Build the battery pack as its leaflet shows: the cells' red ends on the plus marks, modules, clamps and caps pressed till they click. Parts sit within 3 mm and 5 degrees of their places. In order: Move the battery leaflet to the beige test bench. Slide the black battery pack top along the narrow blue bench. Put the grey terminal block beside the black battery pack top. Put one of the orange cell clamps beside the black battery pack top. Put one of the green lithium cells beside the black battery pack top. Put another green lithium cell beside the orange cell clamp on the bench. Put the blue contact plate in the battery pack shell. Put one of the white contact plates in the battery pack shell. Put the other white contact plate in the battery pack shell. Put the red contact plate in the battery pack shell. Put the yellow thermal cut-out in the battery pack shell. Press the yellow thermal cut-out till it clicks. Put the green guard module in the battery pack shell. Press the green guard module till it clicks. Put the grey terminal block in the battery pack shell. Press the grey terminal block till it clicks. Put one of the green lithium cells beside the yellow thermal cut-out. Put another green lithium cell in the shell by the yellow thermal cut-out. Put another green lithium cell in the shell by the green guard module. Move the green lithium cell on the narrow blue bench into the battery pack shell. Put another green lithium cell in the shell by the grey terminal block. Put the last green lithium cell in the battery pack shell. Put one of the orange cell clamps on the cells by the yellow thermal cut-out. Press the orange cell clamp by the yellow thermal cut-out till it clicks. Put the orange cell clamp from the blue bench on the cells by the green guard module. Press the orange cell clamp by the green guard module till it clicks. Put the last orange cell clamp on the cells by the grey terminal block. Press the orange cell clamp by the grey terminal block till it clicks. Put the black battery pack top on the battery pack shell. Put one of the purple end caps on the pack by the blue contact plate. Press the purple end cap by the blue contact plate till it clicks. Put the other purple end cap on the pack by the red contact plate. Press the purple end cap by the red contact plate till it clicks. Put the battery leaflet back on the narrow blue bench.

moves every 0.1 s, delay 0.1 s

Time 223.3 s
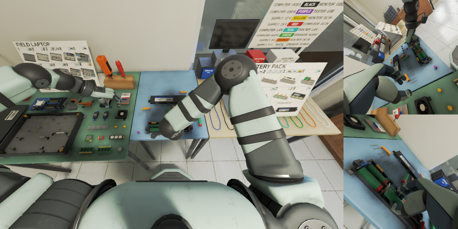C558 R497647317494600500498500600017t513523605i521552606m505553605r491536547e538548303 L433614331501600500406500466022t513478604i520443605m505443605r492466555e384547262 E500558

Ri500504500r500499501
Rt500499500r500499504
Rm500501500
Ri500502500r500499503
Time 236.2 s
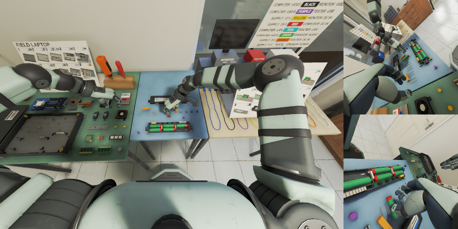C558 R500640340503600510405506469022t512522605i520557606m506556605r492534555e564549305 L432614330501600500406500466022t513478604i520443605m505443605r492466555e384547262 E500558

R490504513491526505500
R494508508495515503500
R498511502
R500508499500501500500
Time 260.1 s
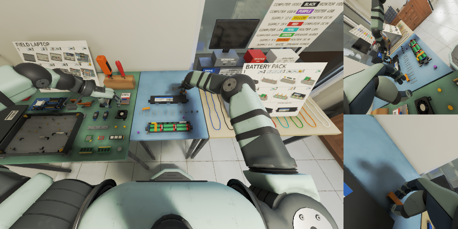C558 R522652388499600500500500600021t513522605i520556605m505556605r492534555e550566309 L432614331501600499405500467024t513479604i520442605m505443605r492466555e384546262 E500558

Rt500505500i500496500m500495500
Rt500505500i500496500m500495500
Rt500503500i500496500m500495500
Rt500502499i500501500m500499499
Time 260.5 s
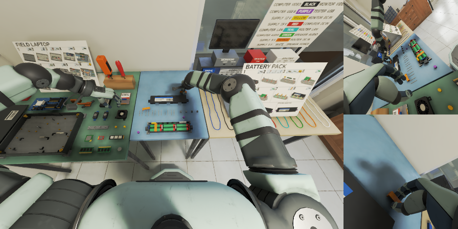C558 R522652388499600500500500600012t513527605i520552605m505551606r492534555e550566309 L432614331501600499405500467024t513479604i520442605m505443605r492466555e384546262 E500558

Rt500507497i500499499m500498498
Rt501511497i499497499m500496498r500500497
hold
Rt501508498i499496499
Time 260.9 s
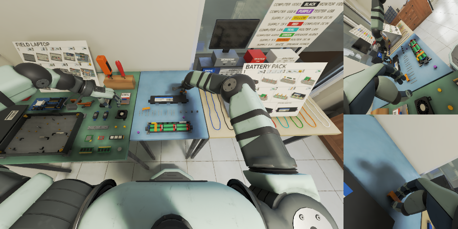C558 R522652388499600500500500600010t513529604i520552605m506551605r492534554e550566309 L432614331501600499405500467024t513479604i520442605m505443605r492466555e384546262 E500558

Rm499495498r500500498
R501498499r500500498
R501489498
R501479496500498500500r500500498
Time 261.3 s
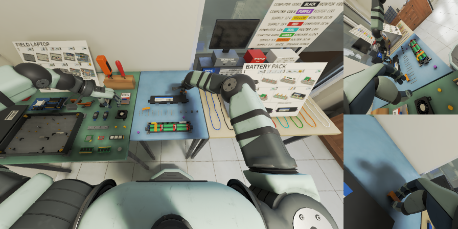C558 R522652388499600499500500600010t513529605i520552605m505551605r492534551e550566309 L432614331501600499405500467024t513479604i520442605m505443605r492466555e384546262 E500558

R497474485500491500500
R492476472500482500500t500508497r500500498e524471494
R488484459500474500500
R485494452500469500500
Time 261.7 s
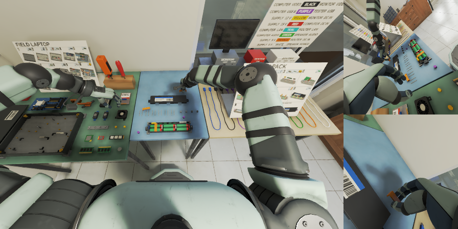C558 R519642380500600500482500598010t513529604i520552605m505551605r492534549e556556307 L432614331501600499405500467024t513479604i520442605m505443605r492466555e385546262 E500558

R484499448500467501500t500508498r500501499
R483500448499467501500
R483499449499467501500
R483499448499466500500e513494495
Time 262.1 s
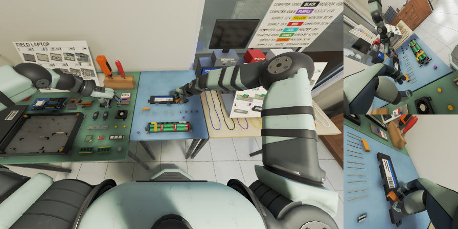C558 R511641359499600500439500579010t513528604i520552605m505551605r492535548e567547304 L432614331501600499405500467024t513479604i520442605m505443605r492466555e384546263 E500558

R484500448500466500500r499501499
R483499449500466501500
R483499449500467501500
R484499450499468501500
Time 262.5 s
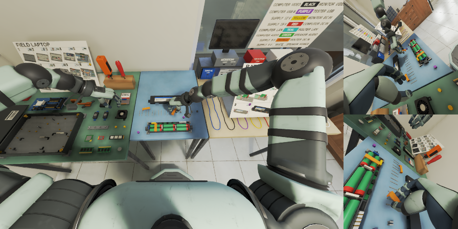C558 R504641338499600500409499541010t513528605i520552605m505551605r491536547e571544301 L432614331501600499405500467024t513479604i520442605m505443605r492466555e384546263 E500558

R485500453499469500500
R487501460500474500500
R492506474500483501500
R497510489
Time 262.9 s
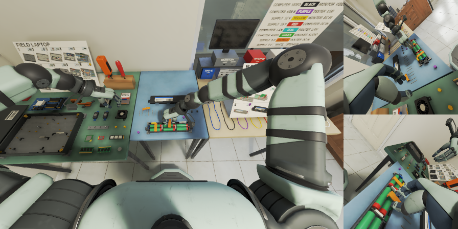C558 R497641320499600499400499501010t513528605i520552605m505551605r491536547e567542301 L432614331501600499405500467024t513479604i520442605m505443605r492466555e384546263 E500558

R500508497
R501503499500500500500
hold
hold
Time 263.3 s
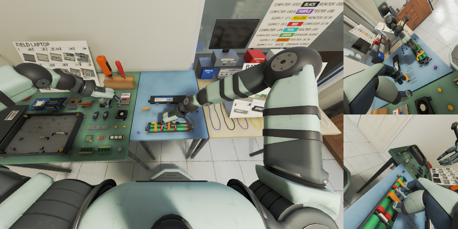C558 R497644319498600499400498498010t513528605i520552605m505551605r491536547e566544302 L432614331501600499405500467024t513479604i520442605m505443605r492466555e384546263 E500558

hold
hold
R501500500
hold
hold
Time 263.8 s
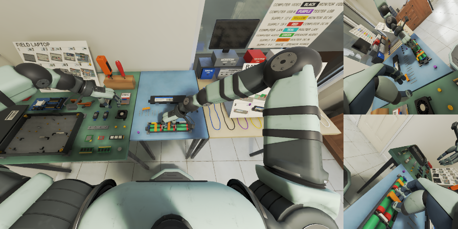C558 R497644319498600499400498498010t513528605i520552605m505551605r491536547e566544302 L432614331501600499405500467024t513479604i520442605m505443605r492466555e384546263 E500558

hold
R501502499501497500500
R501505499501495499500
R501507499501496499500
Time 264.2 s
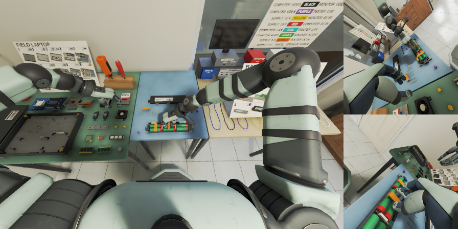C558 R497645319499600500400499495010t513528605i520552605m505551605r491536547e566544303 L432614331501600499405500467024t513479604i520442605m505443605r492466555e384546263 E500558

R501507499
R501504499
hold
hold
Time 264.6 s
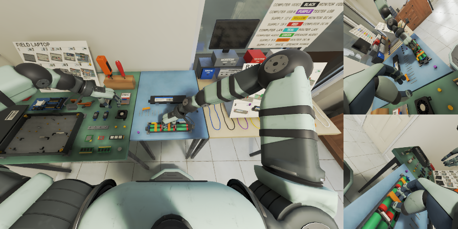C558 R497647319499600500400499493010t513528605i519551605m505550605r491536547e564546303 L432614331501600499405500467024t513479604i520442605m505443605r492466555e384546263 E500558

Rt500504499i500498499m500498499
Rt500501500i501500500m500499500
Rt500499500i500501500m500501500
hold
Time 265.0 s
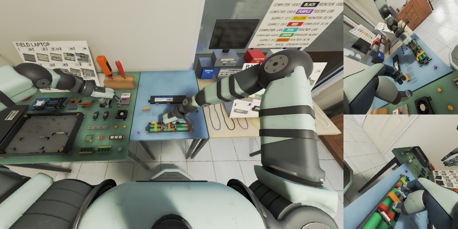C558 R497647319499600500400499493012t513527605i520551605m505550605r491536547e564546303 L432614331501600499405500467024t513479604i520442605m505443605r492466555e384546263 E500558

Rt500500499i499502500m500502500
Rt500499499i500502500m500502500
Rt500498499i500504500m500504500
Rt500498500
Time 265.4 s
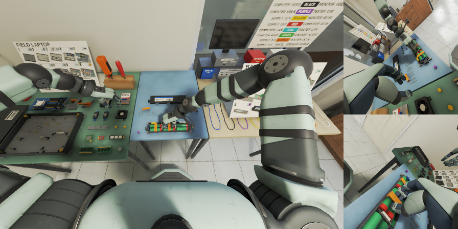C558 R497647319499600500400499493014t513526604i519552604m505552605r491536547e564546303 L432614331501600499405500467024t513479604i520442605m505443605r492466555e384546263 E500558

Ri500504501m500504501
Ri500504501
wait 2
R501499499
R501495499
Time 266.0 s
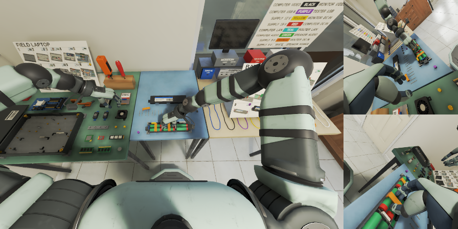C558 R497647319499600500400499493019t512524604i519556605m505555605r491536547e564546304 L432614331501600499405500467024t513479604i520442605m505443605r492466555e384546263 E500558

R501492499500502500500
R501492500500504500500i500498500m500499500r500499503
R501495500500504500500i500497500r500499504
R501497499r500499504
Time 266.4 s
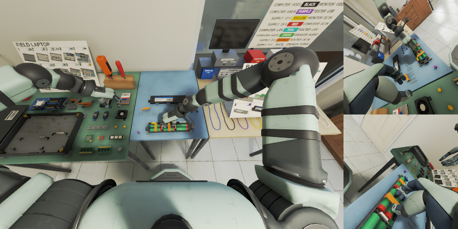C558 R497645319500600500400500496020t512524604i519557605m505556606r491536547e565544302 L432614331501600499405500467024t513479604i520442605m505443605r492466555e384546263 E500558

Rr501499505
Ri501500500
Rr500499504
Rt500503500i500497500m500496500r500500502
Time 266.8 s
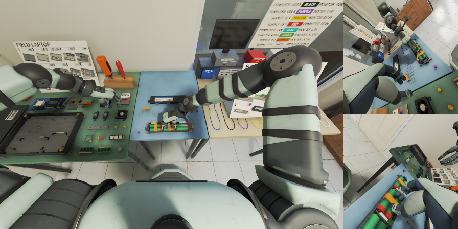C558 R497644319500600500400500498019t512524604i520555605m505555605r492534553e565543302 L432614331501600499405500467024t513479604i520442605m505443605r492466555e384546263 E500558

Rt500505500i500495500m500495500
Ri500495500m500494500
Rt500504500i500495500m500494500
Rt500504500i500495500m500494500
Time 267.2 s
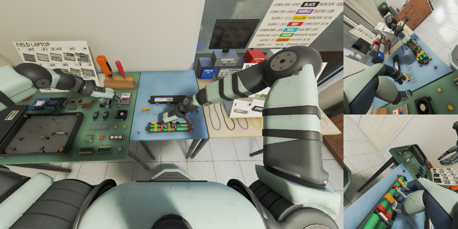C558 R497644319500600500400500498010t512528604i520551605m505550606r492534555e565543302 L432614331501600499405500467024t513479604i520442605m505443605r492466555e384546263 E500558

Rt500504500i500495500m500494500
Rt500504500i500494500m500495500
Rt500504500
Rt500505500
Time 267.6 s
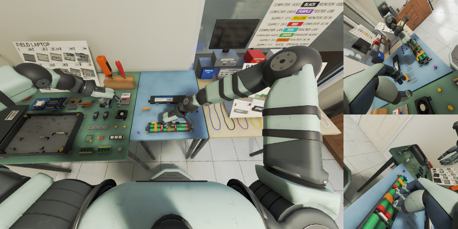C558 R497644319500600500400500498000t513532604i520545606m505543606r492534555e565543302 L432614331501600499405500467024t513479604i520442605m505443605r492466555e384546263 E500558

Rt500502499i499497499m500498499
Rt500506498i499496499m500497498r500500498
hold
Rr500500497
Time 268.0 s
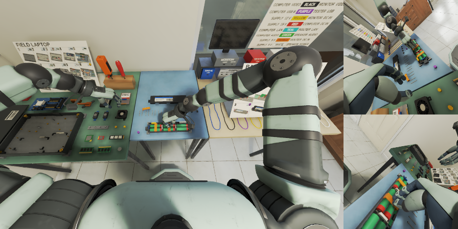C558 R497644319500600500400500498000t513534604i520542605m505542605r492534555e565543302 L432614331501600499405500467024t513479604i520442605m505443605r492466555e384546263 E500558

hold
R500501499r500500498
R500504499r500500498
R501506499
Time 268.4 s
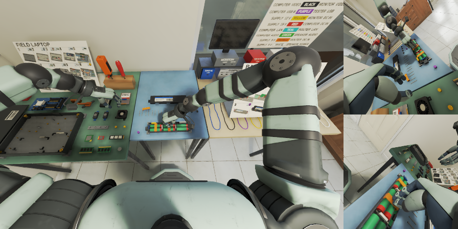C558 R497644319500600500400500498000t512535604i520541605m505541605r492534552e565543302 L432614331501600499405500467024t513479604i520442605m505443605r492466555e384546263 E500558

R501507499r500501498
R501506499
Rt501506498i499497499m500496499
hold
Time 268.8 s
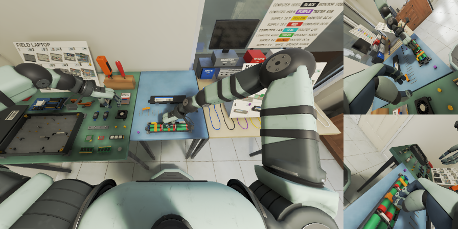C558 R497646319499600500400499498000t512534604i520540605m505541605r492535550e564545304 L432614331501600500405500467024t513479604i520442605m505443605r492466555e384546263 E500558

hold
R502494499t501505498i500499499m500499499 L508506506500489500500t500499500i500501500
R504483499t500498499i501506501m500507500r500499503e508490494 L516513511500477500500
R508470500500502501500t500490500i501514501m500515501r500499505 L522518515500470500500
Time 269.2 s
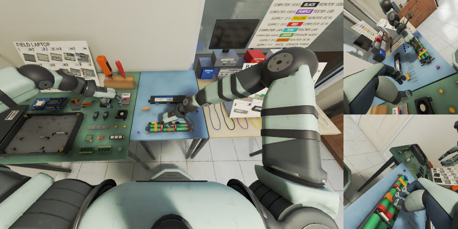C558 R497644319500600500400500497000t513534604i520540605m505541605r492535549e565544303 L434616333501600499409500457023t513479604i520443605m505443605r492466555e384547263 E500558

R518465501500503501500t500488500i501518501m500513500 L524519516501467500500
R535469503500505500500i500513500m500511500r500500503 L526519517501465500500
R551477506499508500500t500494500i500507499r500500502 L526520517501464500500
R559481508499509500500 L526521518501465501500
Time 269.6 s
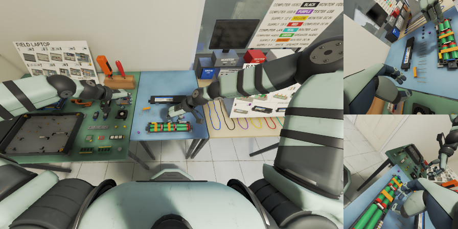C558 R507632321499600500400499503021t512523604i520556606m505556605r492534555e574536296 L444624340501600499440500420023t513478604i520443605m505443605r492466555e387548270 E500558

R561483508499509500500 L526521518501465501500
R561483508500509500500 L525521518500465500500
R560482508500509500500 L524520518500465500500e554500546
R559482508500509500500 L523520516501467500500
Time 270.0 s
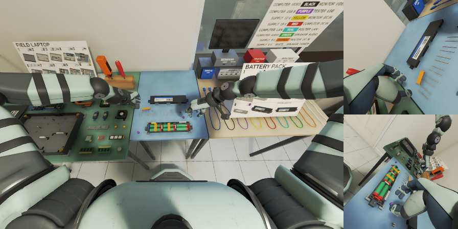C558 R532625324499600500401499517024t513521604i520557605m505557605r492534556e591531283 L454634348500600499486499401023t513478604i520443605m505443605r492466555e402544286 E500558

R559482508499509500500e529502469 L521521514501470500500
R558483507499509500500 L513519509501481500500
R555484507499509499500 L505516503501492500500
R544486505500507499500 L499510499
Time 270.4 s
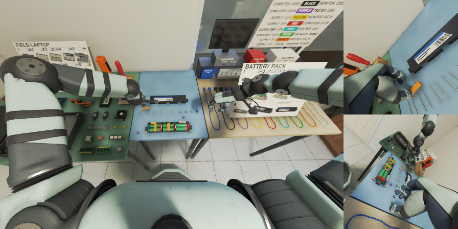C558 R557617328498600499405498530024t513521604i520557605m505557605r492534556e603531268 L460642353500600500521500402023t513478604i520443605m505443605r492466555e422547301 E500558

R530489503500505499500
R515494501
R505498501
hold
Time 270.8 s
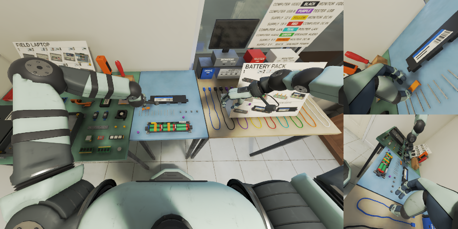C558 R568614329498600499407499536024t513521604i520557605m505557605r492534556e607531262 L461644353500600500521500402023t513478604i520443605m505443605r492466555e424549302 E500558

hold
hold
hold
R498499498 L498499499
R497499498 L497499499
